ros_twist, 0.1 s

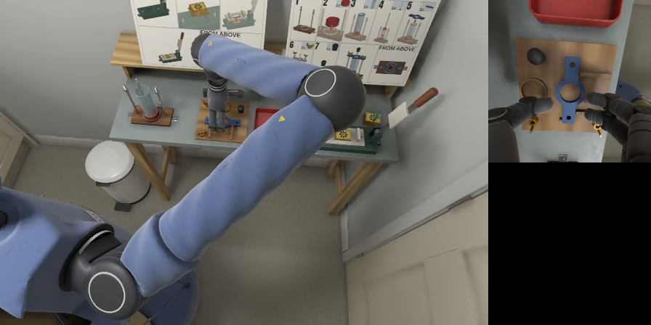R 679 -124 857, -3 1 -100, -93 -37 2, 52, tips 0 -38 162, 15 36 163, -15 36 163. Base. Camera 115 -495 1856, 40 19 -90, 44 -90 1

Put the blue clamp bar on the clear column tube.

twist: {linear: {x: 0.011, y: -0.019, z: 0.004}, angular: {x: 0.03, y: -0.06, z: 0.00}}
gripper: {position: 0.052}
thumb: {thumb_x: 0.000, thumb_y: 0.000, thumb_z: 0.000}
index: {index_x: 0.000, index_y: 0.000, index_z: 0.000}
middle: {middle_x: 0.000, middle_y: 0.000, middle_z: 0.000}
cmd_vel: {linear: {x: 0.000, y: 0.000}, angular: {z: 0.00}}
